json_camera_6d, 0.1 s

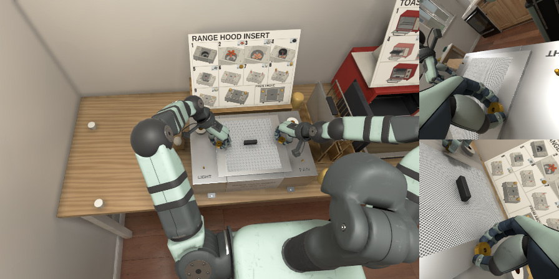R 275 0 955, -1 49 87, -58 -71 39, 17, tips 12 22 104, 20 51 105, 5 53 105, -8 35 47. L 33 16 939, 0 49 87, -94 -29 16, 17, tips 15 -25 104, 21 -54 105, 5 -57 105, -9 -35 48. Base. Camera 975, 1 -49 -87
{"right": {"position": [0.275, 0.000, 0.955], "rotation": [-0.813, 0.506, -0.287, -0.582, -0.712, 0.393], "gripper": 0.017, "thumb": [0.012, 0.022, 0.104], "index": [0.020, 0.051, 0.105], "middle": [0.005, 0.053, 0.105], "ring": [-0.008, 0.035, 0.047]}, "left": {"position": [0.033, 0.016, 0.939], "rotation": [-0.332, 0.823, -0.461, -0.943, -0.292, 0.158], "gripper": 0.017, "thumb": [0.015, -0.025, 0.104], "index": [0.021, -0.054, 0.105], "middle": [0.005, -0.057, 0.105], "ring": [-0.009, -0.035, 0.048]}, "base": [0.000, 0.000, 0.000]}

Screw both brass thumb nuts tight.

{"right": {"position": [0.276, -0.002, 0.957], "rotation": [-0.986, 0.144, -0.083, -0.166, -0.863, 0.476], "gripper": 0.003, "thumb": [0.014, 0.040, 0.099], "index": [0.019, 0.046, 0.103], "middle": [0.005, 0.045, 0.102], "ring": [-0.008, 0.035, 0.047]}, "left": {"position": [0.035, 0.014, 0.941], "rotation": [-0.712, 0.610, -0.348, -0.702, -0.622, 0.346], "gripper": 0.002, "thumb": [0.013, -0.041, 0.098], "index": [0.019, -0.047, 0.103], "middle": [0.005, -0.051, 0.103], "ring": [-0.009, -0.036, 0.047]}, "base": [0.000, 0.000, 0.000]}
